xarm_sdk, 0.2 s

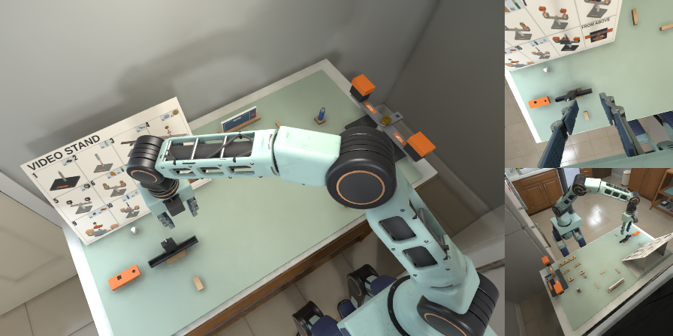R 505 361 203, 0 0 -100, -1 -100 0, 51. Base. Camera 169 357 987, 40 -25 -88, -52 -85 0
arm.set_servo_cartesian([505.3, 361.3, 203.1, 180.0, 0.2, -0.8])
arm.set_gripper_position(313)
base.move(0.0, 0.0, 0.0)

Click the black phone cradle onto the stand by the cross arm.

arm.set_servo_cartesian([497.6, 407.7, 182.4, 180.4, -0.1, -0.8])
base.move(-0.1, 0.0, 0.0)
